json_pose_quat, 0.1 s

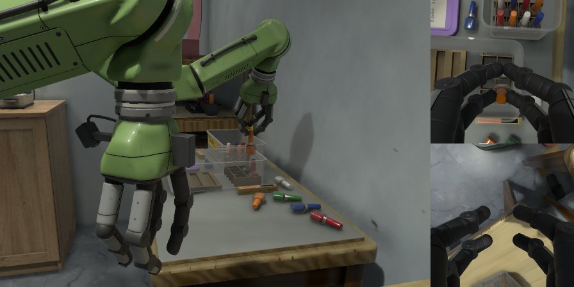R 389 -57 134, -1 0 -100, 17 99 0, 24, tips 18 -20 147, 18 20 147, -18 20 146, -18 -20 146. L 425 541 166, -22 39 -89, 88 47 -2, 0, tips 18 7 146, 18 -6 145, -18 -13 147, -18 11 147. Base. Camera 533 -370 337, -21 95 -23, 97 22 1
{"right": {"position": [0.389, -0.057, 0.134], "rotation": [0.003, -0.084, -0.996, 0.000], "gripper": 0.024, "thumb": [0.018, -0.020, 0.147], "index": [0.018, 0.020, 0.147], "middle": [-0.018, 0.020, 0.146], "ring": [-0.018, -0.020, 0.146]}, "left": {"position": [0.425, 0.541, 0.166], "rotation": [0.201, -0.501, -0.835, -0.111], "gripper": 0.000, "thumb": [0.018, 0.007, 0.146], "index": [0.018, -0.006, 0.145], "middle": [-0.018, -0.013, 0.147], "ring": [-0.018, 0.011, 0.147]}, "base": [0.000, 0.000, 0.000]}

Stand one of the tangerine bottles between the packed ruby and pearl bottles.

{"left": {"position": [0.425, 0.548, 0.135], "rotation": [0.204, -0.503, -0.831, -0.120], "thumb": [0.018, 0.005, 0.145], "index": [0.018, -0.003, 0.144], "middle": [-0.018, -0.005, 0.144], "ring": [-0.018, 0.004, 0.145]}}
